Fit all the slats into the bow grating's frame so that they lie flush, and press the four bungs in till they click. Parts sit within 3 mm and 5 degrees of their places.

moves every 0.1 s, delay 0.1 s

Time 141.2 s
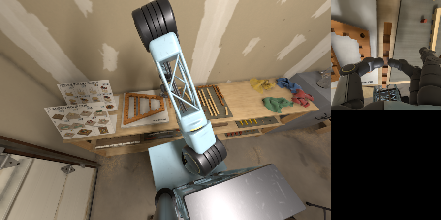C558 R503704415513599502598487512008t500483658i530597676m500515661r470595676e487540349 E484557

R433505491
R433505491500499499500e464513482
R435504491e467513483
R439505491e469514484
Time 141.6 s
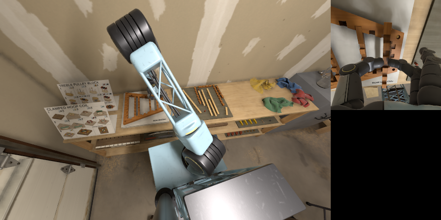C558 R475706412515599502598485512008t500483658i530597676m500515661r470595676e471545341 E484557

R450508493500500500500e473516488
R464512495e480516494
R481513498500500500500e488513500
R493513500e495509504
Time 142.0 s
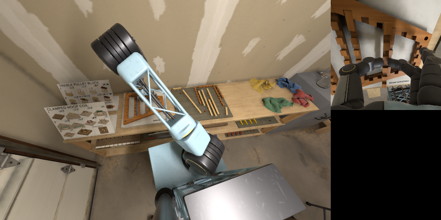C558 R454709409516599502598484513008t500483658i530597676m500515661r470595676e459552336 E484557

R500508500e499504504
R501503500e501501502
Re501499500
hold
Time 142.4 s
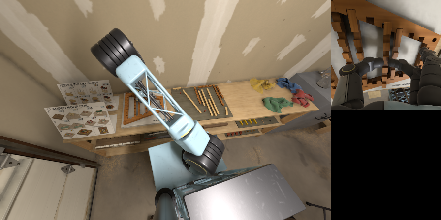C558 R452713409515599502598484512008t500483658i530597676m500515661r470595676e457555337 E484557

hold
hold
R500502499501500501500
R500503499501500502500
R501504499
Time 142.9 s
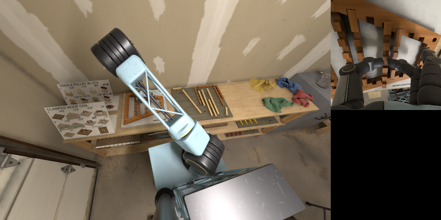C558 R452713409515599502598485512008t500483658i530597676m500515661r470595676e458554337 E484557

R501503500
R500504500
R499503500
R498502500
